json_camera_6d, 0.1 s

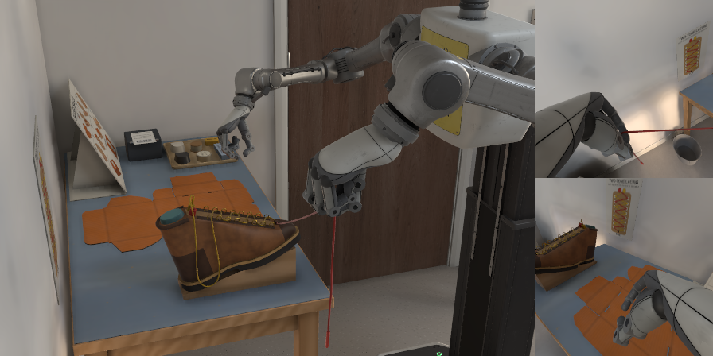R -75 -61 1979, 29 95 8, -85 30 -43, 4, tips 17 36 122, 19 65 124, 7 47 80, -11 44 71. L 94 51 968, -3 83 56, 96 -13 25, 0, tips 19 -45 122, 20 -55 124, 7 -49 68, -11 -46 60. Base. Camera 935, -2 -91 -41
{"right": {"position": [-0.075, -0.061, 1.979], "rotation": [0.434, -0.057, -0.899, -0.852, 0.298, -0.430], "gripper": 0.004, "thumb": [0.017, 0.036, 0.122], "index": [0.019, 0.065, 0.124], "middle": [0.007, 0.047, 0.080], "ring": [-0.011, 0.044, 0.071]}, "left": {"position": [0.094, 0.051, 0.968], "rotation": [-0.276, -0.548, 0.789, 0.960, -0.129, 0.247], "gripper": 0.000, "thumb": [0.019, -0.045, 0.122], "index": [0.020, -0.055, 0.124], "middle": [0.007, -0.049, 0.068], "ring": [-0.011, -0.046, 0.060]}, "base": [0.000, 0.000, 0.000]}

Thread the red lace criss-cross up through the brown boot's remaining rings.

{"right": {"position": [-0.075, -0.061, 1.979], "rotation": [0.433, -0.059, -0.899, -0.852, 0.298, -0.430], "gripper": 0.003, "thumb": [0.017, 0.036, 0.122], "index": [0.018, 0.065, 0.124], "middle": [0.007, 0.047, 0.080], "ring": [-0.011, 0.044, 0.071]}, "left": {"position": [0.097, 0.050, 0.936], "rotation": [-0.278, -0.543, 0.792, 0.960, -0.129, 0.249], "gripper": 0.000, "thumb": [0.020, -0.054, 0.118], "index": [0.022, -0.045, 0.118], "middle": [0.007, -0.049, 0.069], "ring": [-0.011, -0.046, 0.060]}, "base": [0.000, 0.000, 0.000]}
